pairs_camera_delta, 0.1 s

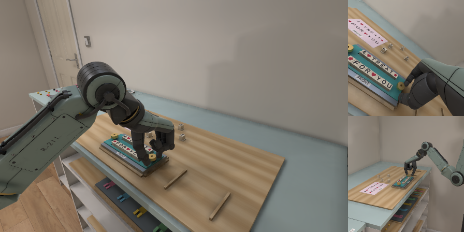R -60 114 512, 1 92 40, 65 -31 69, 11, tips 21 36 149, 20 81 151, 8 53 90, -13 49 80. Base. Camera 1220, -1 -92 -40

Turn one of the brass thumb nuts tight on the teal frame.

position x=+13 y=-6 z=+12 rotation rx=-0.2 ry=+0.0 rz=+0.0 grip=-3 thumb thumb_x=-1 thumb_y=+0 thumb_z=+0 index index_x=+0 index_y=-6 index_z=-2 ring ring_x=+0 ring_y=+0 ring_z=+0 | base forward=+0 left=+0 turn_left=+0.0
